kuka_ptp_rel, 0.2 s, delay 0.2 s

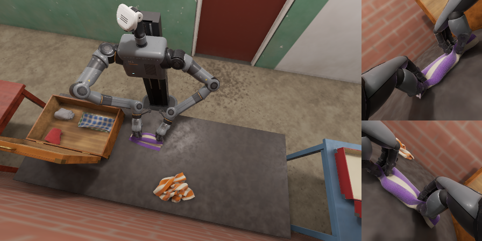R joints 82 40 -124 122 5 -78 135, 470 -16 790, 28 2 -96, 96 3 28, 6, tips 16 36 122, 25 58 124, 6 59 124, -13 55 121. L joints 10 64 -59 119 -33 -32 89, 484 122 788, 39 -17 -90, -83 36 -43, 3, tips 18 -36 124, 24 -54 126, 6 -56 125, -13 -49 120. Torso joints 617. Base. Camera 846 288 1999, -39 -1 -92, -9 100 3

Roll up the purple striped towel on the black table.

R: PTP_REL {A1 2.48, A2 2.21, A3 1.60, A4 -0.10, A5 7.05, A6 6.08, A7 -3.66}
R: GRIP(0.0)
R: SET_thumb({thumb_x -0.2, thumb_y 1.0, thumb_z -0.7})
L: PTP_REL {A1 8.55, A2 1.76, A3 -3.83, A4 1.49, A5 15.17, A6 -2.62, A7 -5.33}
L: GRIP(0.0)
SET_torso({t1 0.8})
